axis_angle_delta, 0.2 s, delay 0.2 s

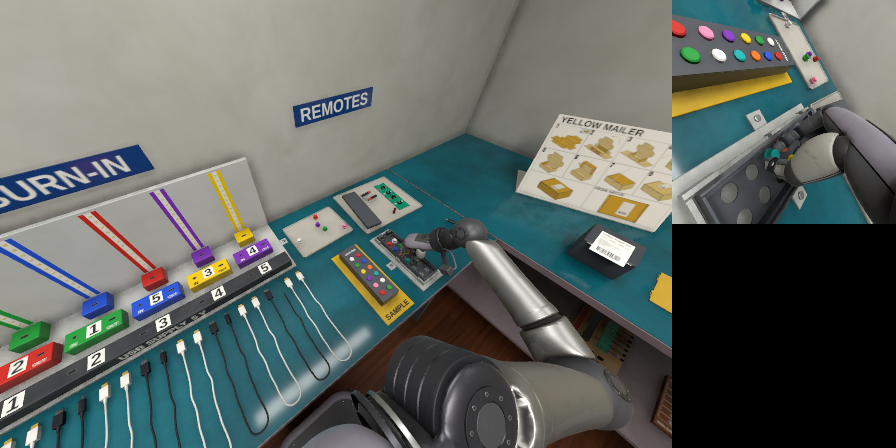R 296 -450 29, 0 0 -100, 96 28 0, 2, tips 12 29 104, 13 50 105, 5 37 58, -8 35 51. Base. Head -36 47. Camera 114 -49 591, 55 -40 -73, -59 -81 0

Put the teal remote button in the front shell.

position: 0.0 0.0 0.0; gripper: 0.5; thumb: 0.0 -0.2 0.0; index: 0.0 0.2 0.0; middle: 0.0 0.0 0.1; ring: 0.0 0.0 0.0
base: 0.0 0.0 0.0
